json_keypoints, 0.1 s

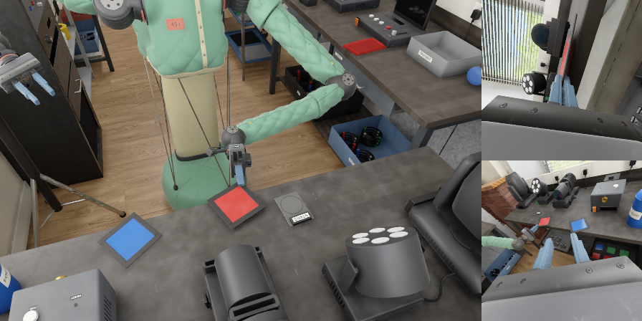R 533 -464 287, 76 54 -38, 54 -83 -10, 34. L 771 11 13, 98 -18 -1, -1 0 -100, 3. Camera 1395 -175 788, -67 20 -72, 30 95 -2
{"right": {"points": [442.2, -528.5, 331.7, 518.3, -441.6, 289.2, 547.7, -486.9, 284.0]}, "left": {"points": [653.2, 31.7, 13.5, 771.2, 10.6, 1.3, 771.3, 10.5, 24.3]}}

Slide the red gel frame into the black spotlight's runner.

{"right": {"points": [442.0, -528.6, 331.7, 518.1, -441.7, 289.3, 547.5, -487.0, 284.0]}, "left": {"points": [651.2, 31.7, 32.2, 769.4, 10.7, 21.9, 769.4, 10.7, 41.9]}}
